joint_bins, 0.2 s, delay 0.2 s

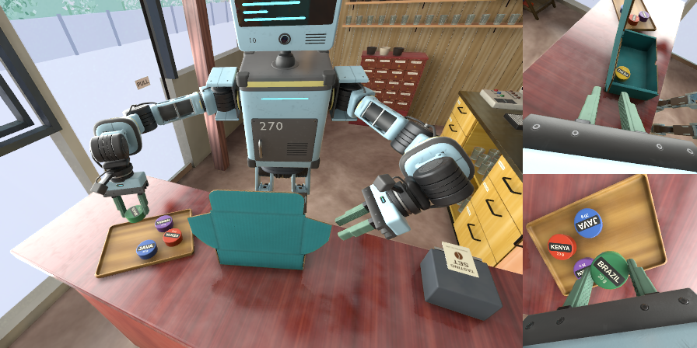R joints 86 65 -67 89 82 -90 9, 502 -449 99, 17 4 -98, 22 -98 0, 53. L joints 92 28 -61 56 112 -84 -63, 604 138 185, 0 -74 -67, -100 0 0, 30. Torso joints 507. Base. Camera 964 -2 612, -79 -9 -61, -8 100 -4

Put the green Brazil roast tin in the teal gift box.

131 110 126 134 122 123 157 101 128 128 128 127 128 128 127 69 128 128 128 128
